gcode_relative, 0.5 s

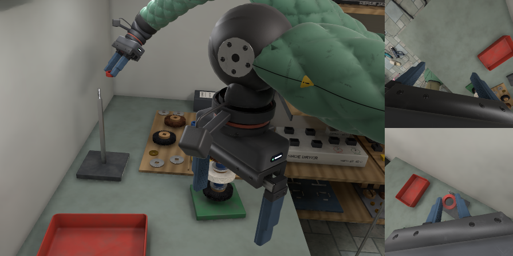R 613 -917 376, 71 5 -70, 7 -100 0, 31. L 825 -124 475, 0 0 -100, 0 -100 0, 110. Base. Camera 1091 112 777, -56 -68 -48, -79 61 6

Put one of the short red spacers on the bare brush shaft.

T1 G91 G1 X18.7 Y0.9 Z-5.0 A-0.1 B-0.1 C0.0 S0.1
